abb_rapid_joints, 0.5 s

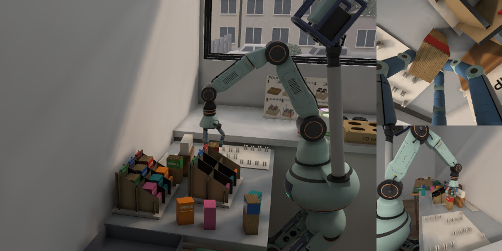R joints 3 14 107 0 53 -2, 427 -28 132, -5 -1 -100, 100 -3 -5, 35, tips 0 -49 147, 12 7 147, -12 7 147. Torso joints 252. Base. Camera 451 1712 750, 4 -96 -29, -100 -5 1
MoveAbsJ [3.4,14.0,106.9,0.1,52.7,-1.7], vmax, fine, tool0;
g_MoveTo 35.2;
Set_thumb [0.0,-48.9,146.8];
Set_index [11.8,7.1,146.6];
Set_middle [-12.3,7.0,146.7];
Set_torso [252.2];
Set_base [0.0,0.0,0.0];

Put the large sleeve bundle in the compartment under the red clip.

MoveAbsJ [3.4,8.9,103.6,-0.1,60.0,-20.8], vmax, fine, tool0;
g_MoveTo 20.5;
Set_thumb [0.0,-41.6,146.2];
Set_index [11.4,2.1,145.5];
Set_middle [-12.7,3.2,145.9];
